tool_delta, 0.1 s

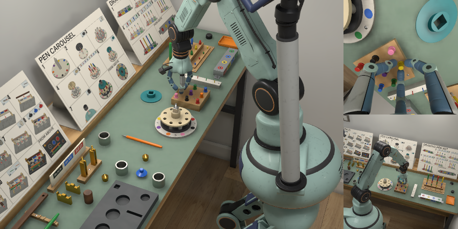R 34 1141 1642, 0 100 0, -14 0 99, 20, tips 0 -18 147, 15 9 146, -15 9 146. Base. Camera 1187, 0 61 79, 100 0 0

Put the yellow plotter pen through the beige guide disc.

R500500500500500500491t500505500i496498500m504498500 B500500500
